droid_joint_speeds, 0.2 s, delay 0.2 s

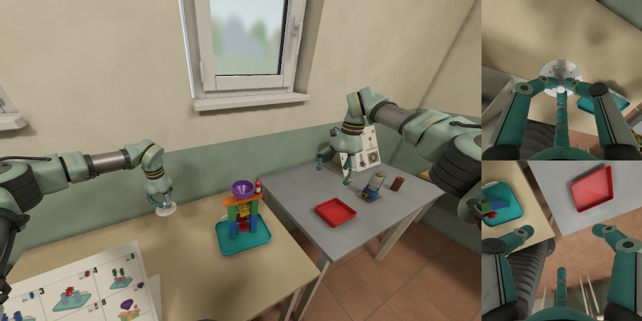R joints 109 24 -104 44 -114 120 -90, 646 -273 359, 0 0 -100, -36 -93 0, 102, tips 0 -56 147, 52 30 147, -52 30 147. L joints 102 52 -110 87 -114 94 1, 551 375 210, 6 4 -100, 100 -7 5, 11, tips 0 12 146, 13 -8 145, -12 -7 146. Torso joints 406. Base. Head 7 30. Camera 117 13 686, 86 11 -50, 13 -99 0

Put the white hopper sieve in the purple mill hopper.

[0.00, 0.00, 0.00, 0.00, 0.00, 0.00, 0.00, 0.28, 0.000, 0.000, 0.000, 0.000, 0.000, 0.000, 0.000, 0.000, 0.000, 0.21, -0.36, 0.11, -0.09, 0.08, 0.30, 0.28, 1.00, 0.000, 0.000, 0.000, 0.000, 0.000, 0.000, 0.000, 0.000, 0.000, 0.000, 0.000, 0.000, 0.00, 0.00, 0.00]
